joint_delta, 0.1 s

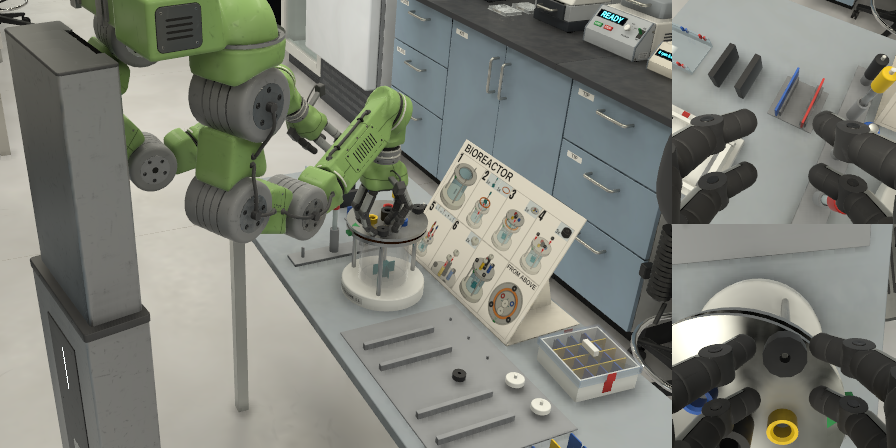R joints -19 -11 64 60 61 -149 -86, 481 -60 193, 1 0 -100, -97 24 -1, 31, tips 19 -24 146, 18 23 147, -18 24 147, -18 -23 147. L joints -3 -38 66 90 16 -93 134, 535 225 247, 64 17 -75, 25 -97 0, 32, tips 18 24 147, 18 -24 147, -18 -25 147, -18 24 147. Torso joints 789. Base. Camera -481 -1223 1033, 51 71 -49, 82 -57 3

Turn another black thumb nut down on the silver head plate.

R498487498517508493223501t500501501i500500500m500500500r500501500 L500500498499499503499501i500500501m500500500r500500500 T501 B500500500
